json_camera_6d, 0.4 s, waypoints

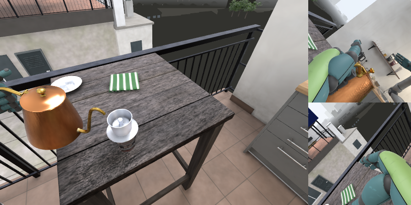R 234 -171 180, -83 -11 55, 51 -55 66, 96, tips 15 -12 123, 21 106 124, 4 106 125, -13 107 122, -28 104 102. L -337 -4 335, 92 17 -37, -37 70 -61, 0, tips 54 -100 78, 24 -47 58, 6 -43 52, -12 -39 47, -29 -44 66. Camera 457, 0 -73 -69
{"right": {"position": [0.234, -0.171, 0.180], "rotation": [-0.229, -0.828, -0.512, 0.515, -0.550, 0.658], "gripper": 0.096, "thumb": [0.015, -0.012, 0.123], "index": [0.021, 0.106, 0.124], "middle": [0.004, 0.106, 0.125], "ring": [-0.013, 0.107, 0.122], "little": [-0.028, 0.104, 0.102]}, "left": {"position": [-0.337, -0.004, 0.335], "rotation": [-0.156, -0.690, -0.706, -0.370, 0.704, -0.606], "gripper": 0.000, "thumb": [0.054, -0.100, 0.078], "index": [0.024, -0.047, 0.058], "middle": [0.006, -0.043, 0.052], "ring": [-0.012, -0.039, 0.047], "little": [-0.029, -0.044, 0.066]}}

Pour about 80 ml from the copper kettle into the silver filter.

{"right": {"position": [0.234, -0.171, 0.180], "rotation": [-0.229, -0.828, -0.512, 0.515, -0.550, 0.658], "gripper": 0.096, "thumb": [0.015, -0.012, 0.123], "index": [0.021, 0.106, 0.124], "middle": [0.004, 0.106, 0.125], "ring": [-0.013, 0.107, 0.122], "little": [-0.028, 0.104, 0.102]}, "left": {"position": [-0.336, -0.007, 0.336], "rotation": [-0.165, -0.682, -0.713, -0.363, 0.714, -0.599], "gripper": 0.000, "thumb": [0.055, -0.100, 0.078], "index": [0.024, -0.049, 0.056], "middle": [0.005, -0.045, 0.053], "ring": [-0.012, -0.040, 0.047], "little": [-0.029, -0.044, 0.064]}}
